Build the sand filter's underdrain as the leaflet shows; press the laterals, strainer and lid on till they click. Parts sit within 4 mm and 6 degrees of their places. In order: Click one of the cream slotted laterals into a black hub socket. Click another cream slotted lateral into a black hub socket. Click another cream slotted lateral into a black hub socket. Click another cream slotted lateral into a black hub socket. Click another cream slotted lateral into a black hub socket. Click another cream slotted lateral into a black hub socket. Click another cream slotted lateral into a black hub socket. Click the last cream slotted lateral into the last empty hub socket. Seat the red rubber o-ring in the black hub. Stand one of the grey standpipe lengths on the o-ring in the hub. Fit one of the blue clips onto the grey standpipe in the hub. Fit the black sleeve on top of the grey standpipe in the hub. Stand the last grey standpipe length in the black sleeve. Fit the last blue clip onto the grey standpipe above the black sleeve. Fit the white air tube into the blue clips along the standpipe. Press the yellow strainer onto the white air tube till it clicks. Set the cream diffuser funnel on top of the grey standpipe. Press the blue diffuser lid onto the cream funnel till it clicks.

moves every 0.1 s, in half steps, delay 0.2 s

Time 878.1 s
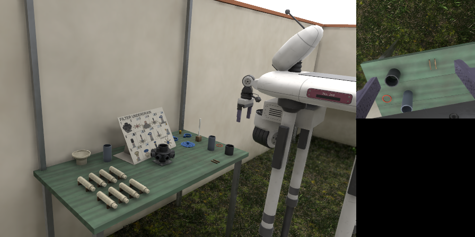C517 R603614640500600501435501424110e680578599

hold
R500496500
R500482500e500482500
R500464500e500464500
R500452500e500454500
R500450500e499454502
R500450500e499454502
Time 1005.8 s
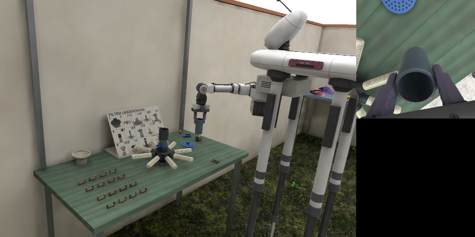C517 R536634679500600501596499529050e624577697

R407450430e390474491
R407450430e389472483
R407450427e393472476
R406448429e390472466
R407450430e394472458
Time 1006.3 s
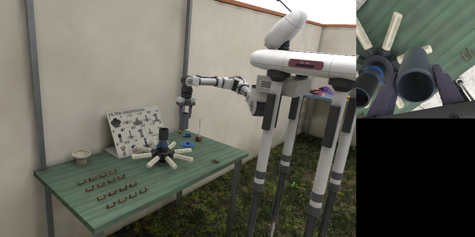C517 R508619658500600501596500529050e594569693

R410452433e403472453
R419458438e413478451
R434478451e432490459
R453500463e452500470
R473520480e472510484
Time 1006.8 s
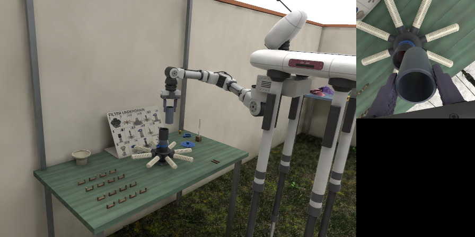C517 R488610643500600501596500529050e569563681

R488528493e490514497
R497520497e499510502
Re502502501
hold
hold
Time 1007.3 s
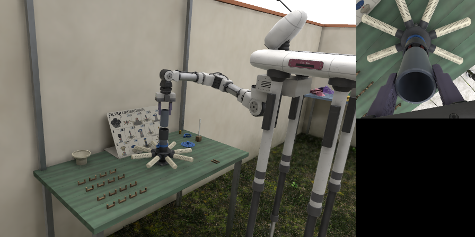C517 R484614640500600501596500529050e565565679

hold
R500512500
R500524500
R499526502
R499522502
R500522500
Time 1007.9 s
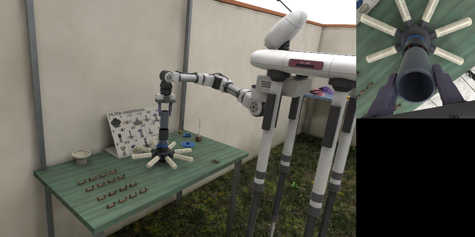C517 R484617640500600501596500529050e565567680

R501524498
R500526500
R500526500e505508504
R500522500e505506504
R500512500e503504503
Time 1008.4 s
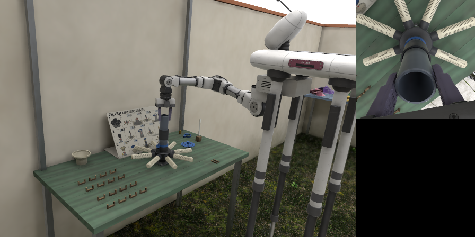C517 R484625640500600501596500529050e565570680

R500506500
hold
hold
R500502500500500500515
R500500500
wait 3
R500496500
